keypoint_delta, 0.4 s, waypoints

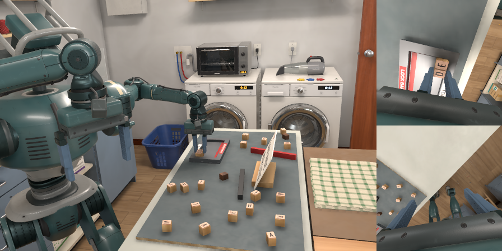R -194 282 617, 0 100 0, -77 0 -64, 110. L 12 553 1286, -1 100 -2, -96 0 29, 25. Base. Camera 1456, -2 33 94, 100 7 0

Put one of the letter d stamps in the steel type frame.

R500500500 L501500499483500505512501497 B500500500
